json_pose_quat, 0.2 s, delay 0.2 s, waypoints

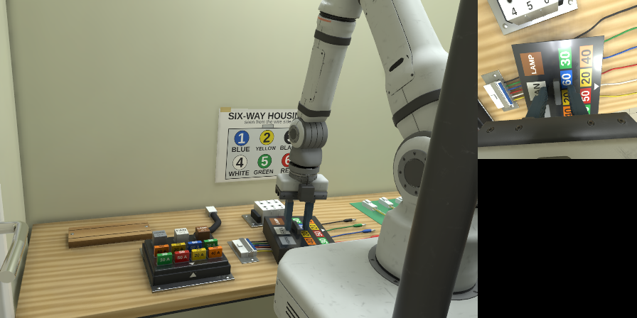R 414 19 60, 0 0 -100, -20 -98 0, 34. Base. Camera -356 488 488, 89 -36 -30, -35 -93 7
{"arm": {"position": [0.414, 0.019, 0.060], "rotation": [0.001, 0.995, -0.102, -0.001], "gripper": 0.034}, "base": [0.000, 0.000, 0.000]}

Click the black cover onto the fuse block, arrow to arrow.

{"arm": {"rotation": [0.000, 0.995, -0.103, 0.001], "gripper": 0.000}, "base": [0.000, 0.000, -0.001]}
